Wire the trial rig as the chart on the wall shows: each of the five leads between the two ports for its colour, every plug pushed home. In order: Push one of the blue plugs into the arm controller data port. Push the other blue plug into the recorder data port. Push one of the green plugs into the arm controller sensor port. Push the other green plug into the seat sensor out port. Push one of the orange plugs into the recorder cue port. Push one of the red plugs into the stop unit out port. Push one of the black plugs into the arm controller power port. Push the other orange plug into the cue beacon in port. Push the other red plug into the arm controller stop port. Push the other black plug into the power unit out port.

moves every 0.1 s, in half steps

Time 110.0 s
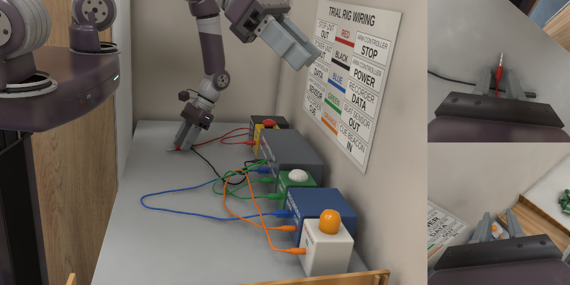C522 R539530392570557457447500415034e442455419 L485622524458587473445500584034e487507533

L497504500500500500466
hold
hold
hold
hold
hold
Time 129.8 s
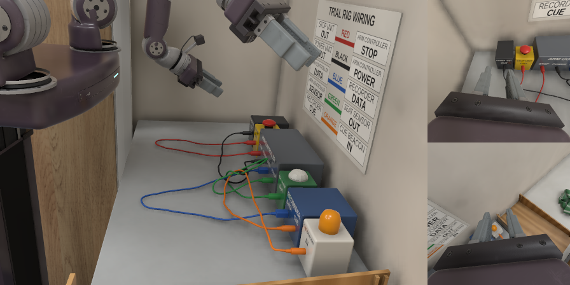C522 R539530392569557457447500415034e443455419 L512580542581554523509528404034e463481528

hold
hold
hold
L499498498
hold
hold
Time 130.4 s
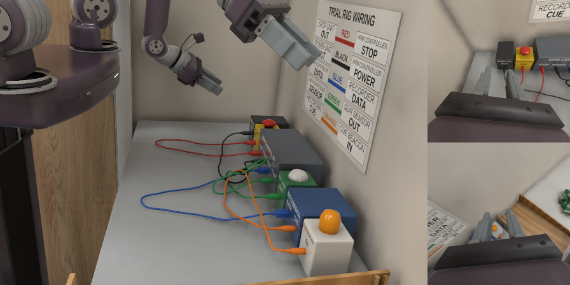C522 R539530392569557457447500415034e443455419 L512579542581554523509528404034e462480528

hold
hold
hold
hold
hold
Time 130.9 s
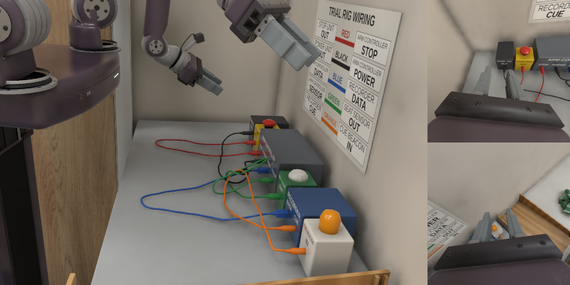C522 R539530392569557457447500415034e443455419 L512579542581554523509528404034e462480528

hold
hold
hold
hold
hold
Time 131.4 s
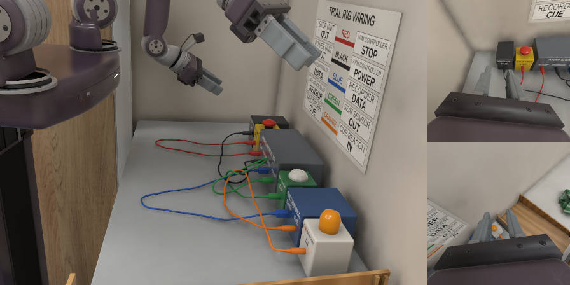C522 R539530392569557457447500415034e443455419 L512579542581554523509528404034e462480528

done
